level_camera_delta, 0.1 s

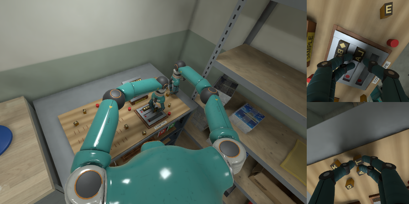R 247 758 796, 0 100 1, 35 1 -94, 12, tips 0 -15 145, 12 17 147, -12 10 145. L 119 752 605, 0 100 0, 85 0 -52, 21, tips 0 21 146, 12 -21 146, -12 -14 144. Base. Camera 1657, 10 75 66, 99 -14 0

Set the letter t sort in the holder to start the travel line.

R496476491500500500488t500506498i500491497m500499500 L498480499500500500511t500504500i500497500m500492502 B500500500
